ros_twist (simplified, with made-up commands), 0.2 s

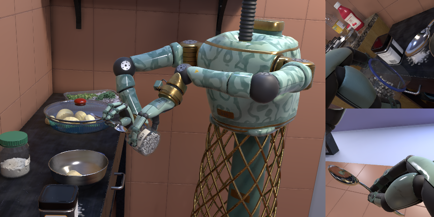R 465 -170 187, 99 9 -4, 5 -3 100, 0, tips 13 35 103, 17 45 105, 4 47 105. L 457 -45 169, 18 -7 -98, -98 -3 -18, 61, tips 13 -9 104, 18 -84 105, 3 -83 105. Camera 1154 561 559, -74 -59 -31, -63 77 6

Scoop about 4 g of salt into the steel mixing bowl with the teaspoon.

right_twist: {linear: {x: -0.002, y: 0.008, z: 0.003}, angular: {x: -0.01, y: -0.03, z: 0.01}}
right_gripper: {position: 0.000}
right_thumb: {thumb_x: 0.000, thumb_y: 0.000, thumb_z: 0.000}
right_index: {index_x: 0.000, index_y: 0.000, index_z: 0.000}
right_middle: {middle_x: 0.000, middle_y: 0.000, middle_z: 0.000}
left_twist: {linear: {x: 0.003, y: -0.003, z: 0.006}, angular: {x: 0.01, y: -0.02, z: 0.00}}
left_gripper: {position: 0.046}
left_thumb: {thumb_x: 0.000, thumb_y: 0.000, thumb_z: 0.000}
left_index: {index_x: 0.000, index_y: 0.000, index_z: 0.000}
left_middle: {middle_x: 0.000, middle_y: 0.000, middle_z: 0.000}
